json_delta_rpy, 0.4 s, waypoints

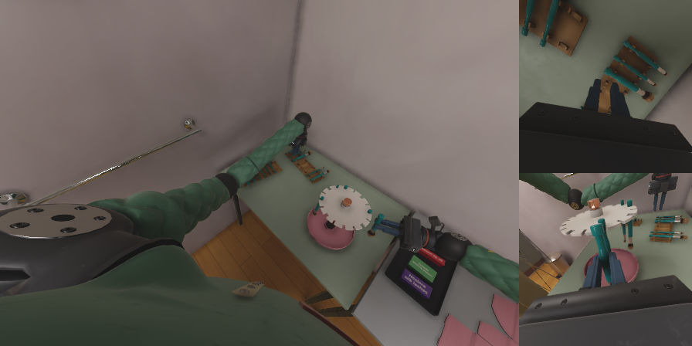R 559 -288 931, 10 97 -20, 100 -10 1, 16. L 906 119 860, 0 2 -100, 95 -31 0, 19. Base. Camera 134 24 1565, 59 25 -77, 38 -92 -1

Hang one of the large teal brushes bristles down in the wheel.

{"right": {"position": {"x": -60.7, "y": 29.1, "z": 0.0}, "rotation": {"roll": 9.5, "pitch": -0.5, "yaw": -16.8}, "grip": 0.10}, "left": {"position": {"x": 34.3, "y": 8.7, "z": -15.0}, "rotation": {"roll": -0.9, "pitch": -0.3, "yaw": 22.1}}, "base": {"forward": -0.1, "left": -0.1, "turn_left": 0.0}}
